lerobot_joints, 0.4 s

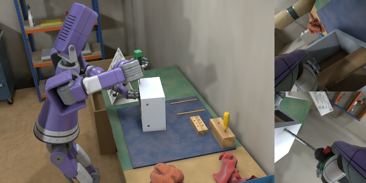R joints 120 10 -113 118 -1 -63 25, 482 160 1207, 100 6 -7, -7 100 -6, 0, tips 16 46 120, 20 59 121, 5 48 123, -12 60 122. L joints 21 70 -49 122 -114 -17 76, 427 160 1011, 99 -13 -8, 14 99 1, 34, tips 14 -21 124, 18 -70 125, 4 -71 125, -12 -71 121. Torso joints 511. Base. Camera 134 -1541 1999, 14 86 -49, 98 -20 -6
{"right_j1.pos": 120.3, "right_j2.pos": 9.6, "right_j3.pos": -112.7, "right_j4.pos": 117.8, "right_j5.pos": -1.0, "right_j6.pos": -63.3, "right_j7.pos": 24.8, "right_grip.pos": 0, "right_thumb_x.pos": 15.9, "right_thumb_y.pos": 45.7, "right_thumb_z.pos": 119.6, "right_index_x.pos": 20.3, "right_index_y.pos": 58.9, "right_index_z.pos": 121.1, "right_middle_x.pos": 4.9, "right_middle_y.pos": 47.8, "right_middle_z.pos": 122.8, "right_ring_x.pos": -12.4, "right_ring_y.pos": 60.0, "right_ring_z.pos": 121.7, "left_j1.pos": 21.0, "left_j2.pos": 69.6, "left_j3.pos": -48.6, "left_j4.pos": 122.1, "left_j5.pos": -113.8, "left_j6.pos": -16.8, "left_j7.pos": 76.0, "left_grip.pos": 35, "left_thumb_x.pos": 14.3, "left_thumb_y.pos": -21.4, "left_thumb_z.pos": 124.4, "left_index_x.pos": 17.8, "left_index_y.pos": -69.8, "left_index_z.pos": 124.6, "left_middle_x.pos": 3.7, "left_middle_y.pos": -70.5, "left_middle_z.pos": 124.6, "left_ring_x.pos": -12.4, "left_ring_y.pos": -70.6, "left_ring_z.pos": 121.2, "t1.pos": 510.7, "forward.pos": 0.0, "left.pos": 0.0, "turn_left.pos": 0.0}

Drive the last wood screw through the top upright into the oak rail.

{"right_j1.pos": 120.2, "right_j2.pos": 9.5, "right_j3.pos": -113.0, "right_j4.pos": 118.0, "right_j5.pos": -1.4, "right_j6.pos": -63.6, "right_j7.pos": 24.8, "right_grip.pos": 0, "right_thumb_x.pos": 19.6, "right_thumb_y.pos": 81.7, "right_thumb_z.pos": 95.6, "right_index_x.pos": 20.3, "right_index_y.pos": 52.8, "right_index_z.pos": 119.0, "right_middle_x.pos": 4.9, "right_middle_y.pos": 35.3, "right_middle_z.pos": 116.4, "right_ring_x.pos": -12.4, "right_ring_y.pos": 60.0, "right_ring_z.pos": 121.7, "left_j1.pos": 20.4, "left_j2.pos": 69.2, "left_j3.pos": -47.7, "left_j4.pos": 122.1, "left_j5.pos": -112.6, "left_j6.pos": -16.6, "left_j7.pos": 74.8, "left_grip.pos": 20, "left_thumb_x.pos": 21.7, "left_thumb_y.pos": -74.7, "left_thumb_z.pos": 96.2, "left_index_x.pos": 20.1, "left_index_y.pos": -40.4, "left_index_z.pos": 113.8, "left_middle_x.pos": 4.8, "left_middle_y.pos": -56.2, "left_middle_z.pos": 119.5, "left_ring_x.pos": -11.9, "left_ring_y.pos": -65.4, "left_ring_z.pos": 120.1, "t1.pos": 510.6, "forward.pos": 0.2, "left.pos": 0.0, "turn_left.pos": 0.0}
